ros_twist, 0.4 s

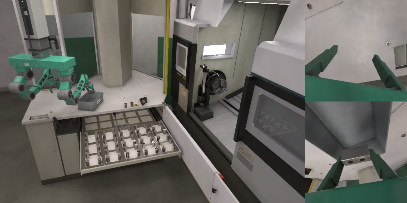R 487 -197 413, 46 -4 -89, 10 100 0, 70. L 344 204 454, 8 -9 -99, -100 4 -9, 104. Base. Camera -1763 -1488 1497, 87 20 -44, 23 -97 0

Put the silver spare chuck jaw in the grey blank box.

right_twist: {linear: {x: -0.001, y: -0.004, z: -0.200}, angular: {x: 0.00, y: 0.01, z: -0.02}}
right_gripper: {position: 0.060}
left_twist: {linear: {x: 0.000, y: 0.000, z: 0.000}, angular: {x: 0.00, y: 0.00, z: 0.00}}
left_gripper: {position: 0.104}
cmd_vel: {linear: {x: 0.000, y: 0.000}, angular: {z: 0.000}}
